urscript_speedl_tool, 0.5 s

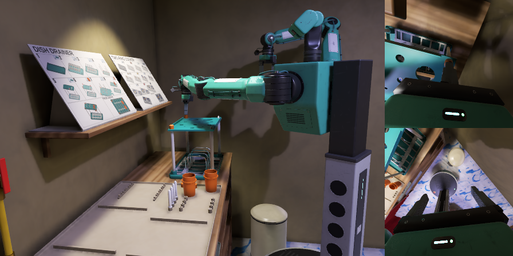R 442 23 1633, 0 100 0, 75 0 66, 110. L -51 238 1753, -7 100 0, 10 0 99, 0. Base. Camera 546, -1 19 98, 100 4 0

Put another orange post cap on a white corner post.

speedl(in_tool([-0.004, 0.000, -0.001, 0.00, 0.00, 0.00]), a=5) # right
rq_move(0) # right
speedl(in_tool([0.001, -0.126, -0.089, -0.01, -0.03, 0.33]), a=5) # left
rq_move(220) # left
set_base([0.000, 0.000, 0.000])
